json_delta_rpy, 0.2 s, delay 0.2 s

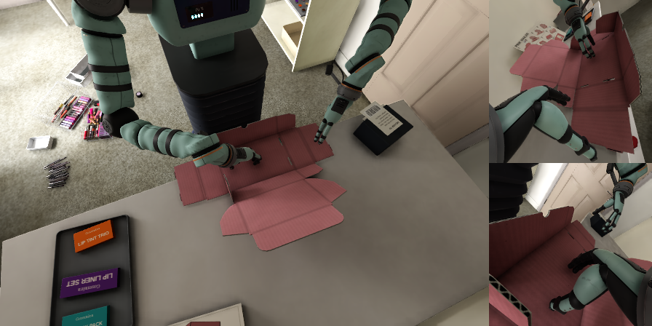R 390 -41 825, 0 0 -100, 6 100 0, 61, tips 13 3 104, 18 76 105, 3 77 105. L 390 231 880, -1 0 -100, -64 77 0, 81, tips 12 11 103, 18 -89 104, 4 -90 106. Base. Camera 656 -141 1473, -38 15 -91, 36 93 0

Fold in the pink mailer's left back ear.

{"right": {"position": {"x": -0.5, "y": 6.4, "z": -3.1}, "rotation": {"roll": -0.1, "pitch": 0.1, "yaw": -0.4}}, "left": {"position": {"x": -0.1, "y": 0.3, "z": -0.1}}}
